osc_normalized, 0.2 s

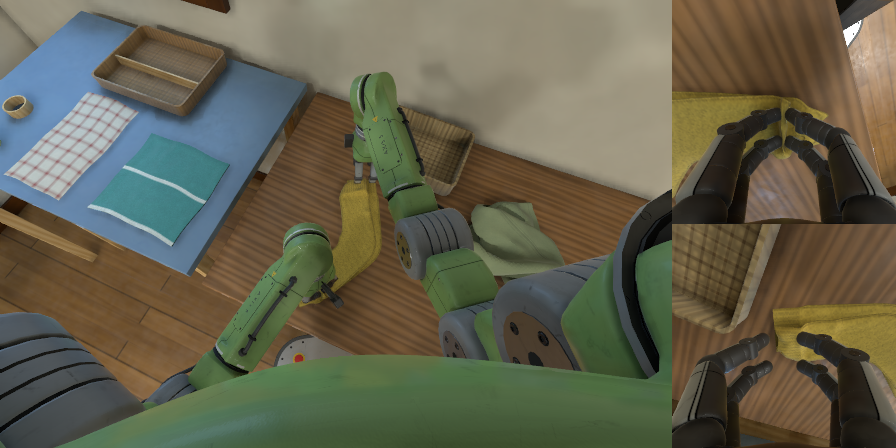R 551 -146 83, 0 0 -100, -99 12 0, 29, tips 18 -23 146, 18 22 145, -18 22 145, -18 -22 145. L 277 14 31, 0 0 -100, -51 86 0, 0, tips 18 7 147, 18 -9 147, -18 -8 147, -18 8 147. Base. Head -8 66. Camera 91 -8 803, 40 -6 -91, -14 -99 0

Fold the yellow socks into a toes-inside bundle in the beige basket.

[-0.011, 0.013, -0.048, 0.000, 0.000, 0.000, 0.67, 0.000, -0.002, 0.011, 0.000, 0.015, 0.011, 0.000, 0.010, 0.011, 0.000, -0.010, 0.011, -0.010, 0.011, -0.008, 0.000, 0.000, 0.000, 0.44, 0.000, 0.108, 0.011, 0.000, -0.128, 0.018, 0.000, -0.128, 0.018, 0.000, 0.134, 0.017, 0.000, 0.000, 0.000, 0.000, 0.000]
